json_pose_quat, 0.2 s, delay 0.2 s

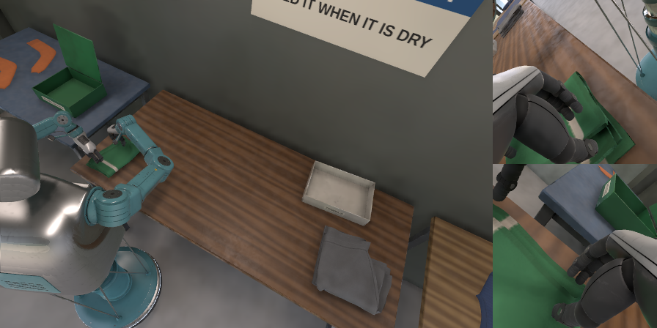R 570 5 49, 1 2 -100, 48 87 3, 40, tips 15 20 124, 21 75 125, 4 74 126. L 452 87 50, 1 1 -100, 45 89 1, 40, tips 15 -20 124, 21 -74 125, 4 -74 125. Base. Camera -272 -606 1166, 58 -4 -81, 7 -99 10
{"right": {"position": [0.570, 0.005, 0.049], "rotation": [0.004, 0.250, 0.968, 0.013], "gripper": 0.040, "thumb": [0.015, 0.020, 0.124], "index": [0.021, 0.075, 0.125], "middle": [0.004, 0.074, 0.126]}, "left": {"position": [0.452, 0.087, 0.050], "rotation": [0.001, 0.232, 0.973, 0.007], "gripper": 0.040, "thumb": [0.015, -0.020, 0.124], "index": [0.021, -0.074, 0.125], "middle": [0.004, -0.074, 0.125]}, "base": [0.000, 0.000, 0.000]}

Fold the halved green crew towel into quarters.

{"right": {"position": [0.571, 0.004, 0.028], "rotation": [0.003, 0.250, 0.968, 0.013], "gripper": 0.038, "thumb": [0.015, 0.022, 0.124], "index": [0.021, 0.073, 0.125], "middle": [0.004, 0.072, 0.126]}, "left": {"position": [0.452, 0.087, 0.029], "rotation": [0.001, 0.231, 0.973, 0.006], "gripper": 0.037, "thumb": [0.015, -0.022, 0.124], "index": [0.021, -0.072, 0.125], "middle": [0.004, -0.072, 0.125]}}
